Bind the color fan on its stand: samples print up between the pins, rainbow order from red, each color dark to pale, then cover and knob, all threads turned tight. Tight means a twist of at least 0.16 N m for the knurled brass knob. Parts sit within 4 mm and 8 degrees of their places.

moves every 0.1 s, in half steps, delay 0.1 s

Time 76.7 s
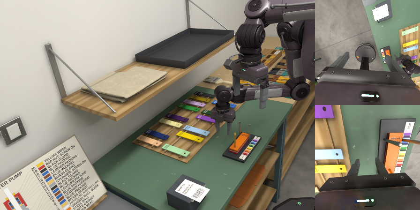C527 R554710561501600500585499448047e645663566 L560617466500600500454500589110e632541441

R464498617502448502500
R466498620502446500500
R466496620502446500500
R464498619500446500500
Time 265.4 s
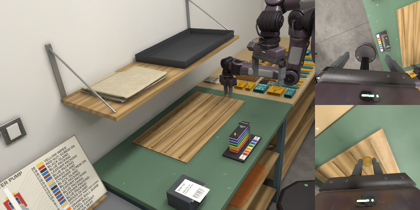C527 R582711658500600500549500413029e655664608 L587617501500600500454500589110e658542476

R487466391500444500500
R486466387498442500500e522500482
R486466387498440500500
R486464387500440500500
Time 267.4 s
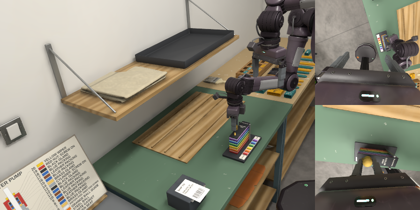C527 R565692537500600501540499592029e640660585 L586617500500600500454500589110e658542476

R501506486
R502500498500498502500
hold
hold
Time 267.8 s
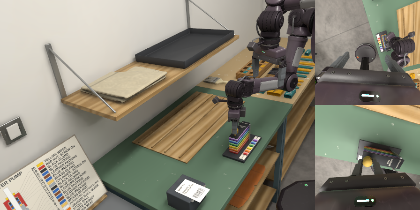C527 R564693534500600500534500594029e638659583 L587617501500600500454500589110e658541476

hold
hold
R502500500
R502504502
R504508503
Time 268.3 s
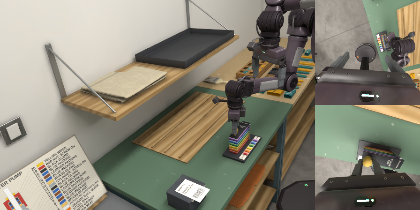C527 R564693534500600500534500594029e638659583 L586617500500600500454500589110e658542476

R504510501
R502510498
R502510500
R502506500
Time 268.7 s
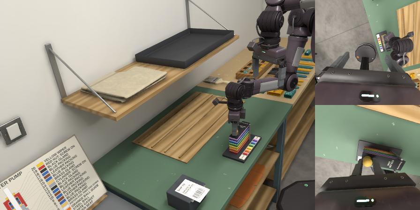C527 R564696535500600500534500594029e638659584 L587617501500600500454500589110e658542476

R502498500
hold
hold
hold
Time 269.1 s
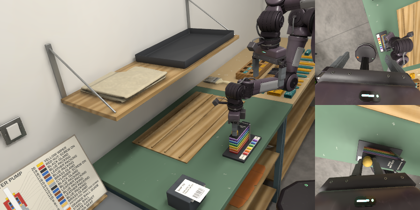C527 R564696535500600500534500594029e638659584 L587617500500600500454500589110e658542476

hold
hold
R502498500500546500500
R502498500500590500500
R502498500500606500500
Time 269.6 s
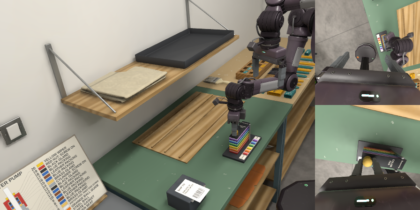C527 R564696535500600500547500588029e638659584 L587617501500600500454500589110e658542476

R502498500500606500500
R502498500500606500500
R502498500500606500500
R502498502500606502500
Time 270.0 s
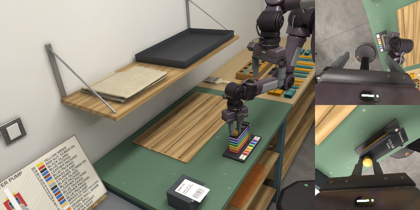C527 R564696534500600500596500527029e636659587 L587617501500600500454500589110e658542476

R502498502500606500500
R504498503500606500500
R504498501502606500500
R504498501502606500500
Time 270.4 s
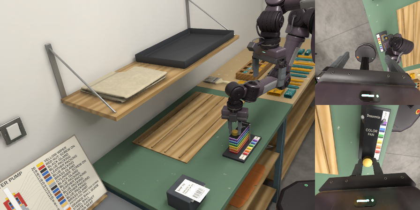C527 R564696534500600499586500449029e632658589 L587617500500600500454500589110e658542476

R504498501502598500500
R504498501502560500500e491496496
R504498501500520500500
hold
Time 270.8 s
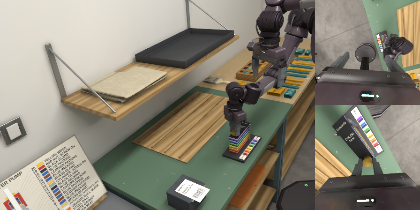C527 R564696534500600500536500407029e628657590 L586617501500600500454500589110e658542476

hold
R504498501500500500510
R504498501500500500509
hold
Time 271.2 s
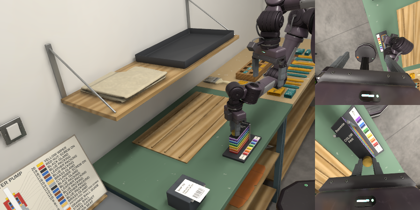C527 R564696534500600500534500406029e628657590 L586617501500600500454500589110e658542476

hold
R502498500500490500500
R502498500500452500500
R502498500500410500500
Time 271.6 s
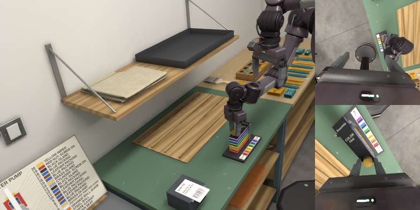C527 R564696535500600500541500409038e629657590 L587617501500600500454500589110e658542476

R502498500500392502500
R502498500500390502500
R502498498500390500500
R502498498500390500500
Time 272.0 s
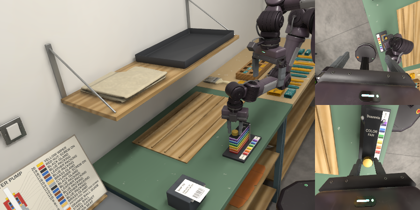C527 R564696535500600500594500467038e633658589 L587617501500600500454500589110e658542476

R504500501500390500500
R504500501500390500500
R502498500500390500500
R502498498500390500500
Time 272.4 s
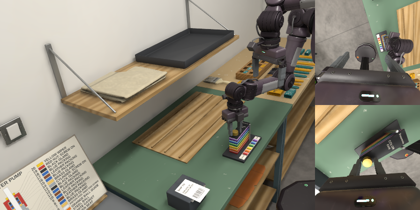C527 R564696535500600500587500549038e636659587 L587617501500600500454500589110e658542476

R502498500500390500500
R502498500500390500500
R502498500500390500500
R504498499500396500500
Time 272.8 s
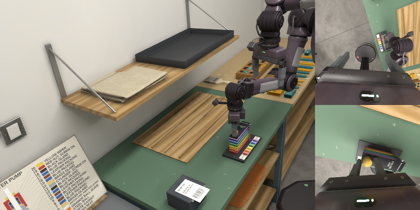C527 R564696535500600500522500598038e638659584 L587617501500600500454500589110e658542476

R504498501500436500500
R502498500
R502498500500498500500
hold
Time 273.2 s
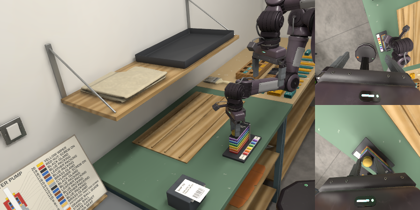C527 R564696535500600500482500598038e639659581 L587617501500600500454500589110e658542476

R502498500500500500462
hold
hold
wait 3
R502498500502508500500
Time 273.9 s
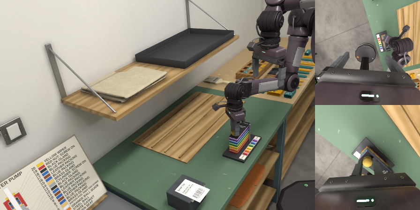C527 R564696535500600500482500598029e639659581 L587617501500600500454500589110e658542476

R502498500502544500500
R502498500500582500500
R502498500500600502500
R502498500500602502500
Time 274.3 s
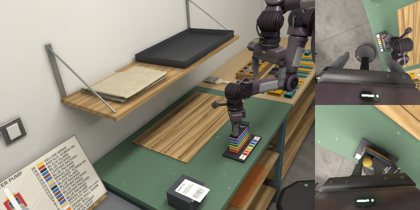C527 R564696535500600500515500599029e639659583 L587617501500600500454500589110e658542476

R502498500500602500500
R502498500500602500500
R502498500500602502500e489496506
R502498500502602500500
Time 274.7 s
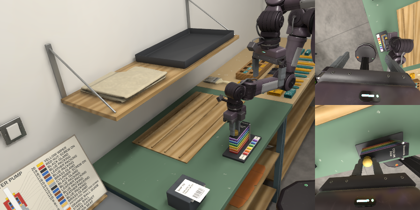C527 R564696535500600500581500559029e637659586 L587617501500600500454500589110e658542476

R502498500500602500500
R502498500500602502500
R502498500502602500500
R502498500500602500500
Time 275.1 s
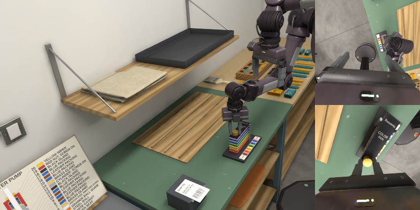C527 R564696534500600500599500485029e634659588 L587617501500600500454500589110e658541476

R502498500500602502500
R504498501502602500500
R504498501502602500500
R504498501500596500500
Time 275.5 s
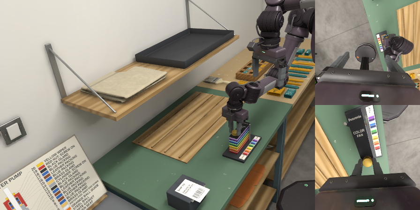C527 R564696534500600500559500420029e629657590 L587617501500600500454500589110e658541476

R502498500500560500500
hold
hold
hold
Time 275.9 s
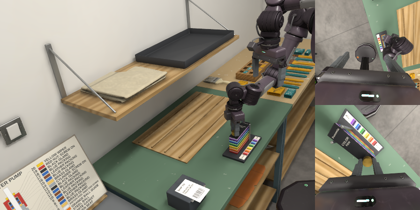C527 R564696534500600500517500401029e626656590 L587617501500600500454500589110e658541476

R504498501502500500510
R504498501502500502509
hold
hold
